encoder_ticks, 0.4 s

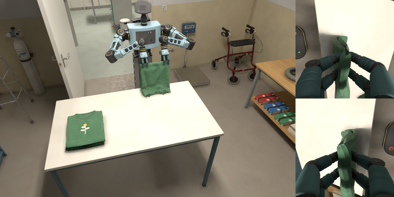R joints 64 32 -60 128 55 -112 -103, 429 -85 251, 41 0 -91, -91 0 -41, 3, tips 18 -10 128, 19 9 129, -19 9 128, -19 -9 128. L joints 67 40 -62 130 59 -107 -104, 429 112 251, 40 0 -91, 91 -1 40, 2, tips 19 10 128, 19 -8 128, -19 -11 130, -19 8 128. Torso joints 736. Base. Camera 2047 -419 1215, -76 17 -63, 23 97 -2
2775,2415,1364,3502,2671,777,880,3,18,-10,128,19,9,129,-19,9,128,-19,-9,128,2807,2505,1346,3532,2722,831,868,2,19,10,128,19,-8,128,-19,-11,130,-19,8,128,736,0,0,2048

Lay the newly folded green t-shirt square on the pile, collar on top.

2958,2416,1353,3451,2865,770,916,0,18,8,119,19,-19,110,-19,-18,111,-19,19,110,3000,2503,1319,3477,2913,822,891,0,19,-7,119,19,19,110,-19,21,109,-19,-20,109,736,0,0,2048
